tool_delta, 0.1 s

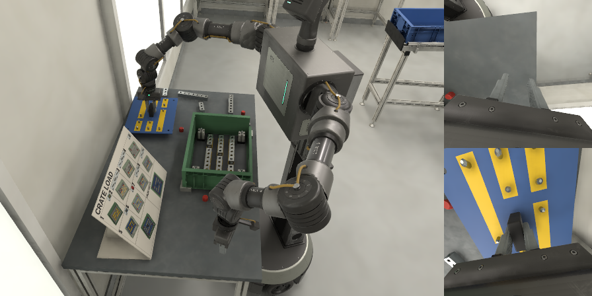R -315 1023 1358, 0 100 0, -100 0 0, 22. L 59 985 575, 0 100 -1, -37 0 -93, 40. Base. Camera 1096, 3 68 73, 100 -5 0

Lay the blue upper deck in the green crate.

R505494489500500500478 L501500500 B500500500
